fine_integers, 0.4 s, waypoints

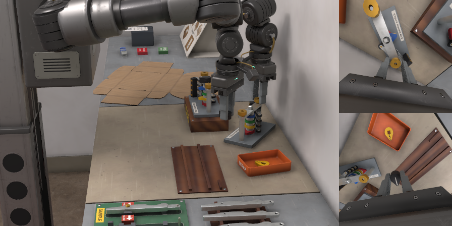R 500 -127 137, -1 0 -100, -58 -82 0, 26. L 628 58 112, 0 0 -100, -36 93 0, 33. Base. Camera 269 -1597 730, 4 93 -37, 100 -5 -2
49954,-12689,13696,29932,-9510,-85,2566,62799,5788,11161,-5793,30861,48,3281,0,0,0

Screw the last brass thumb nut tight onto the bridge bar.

49975,-12719,13614,30023,-9389,28,0,62784,5829,11195,-6232,30783,50,1981,-9,0,-2
